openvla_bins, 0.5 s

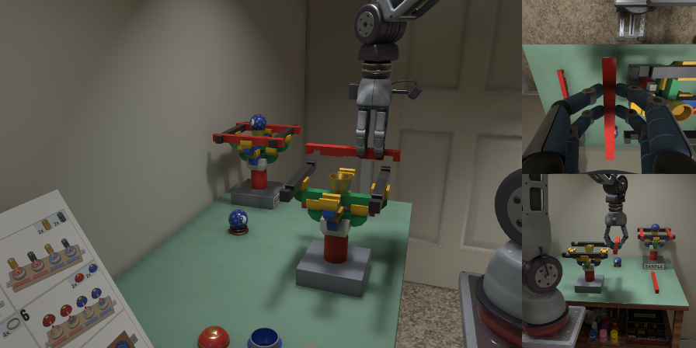R 237 -57 915, 1 95 33, -34 31 -89, 12, tips 18 -13 146, 18 15 146, -18 15 146, -18 -14 146. Base. Camera 1263, -2 -95 -32

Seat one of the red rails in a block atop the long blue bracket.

114 137 94 127 126 128 0 128 128 128 128 128 128 128 128 128 128 128 128 128 128 128
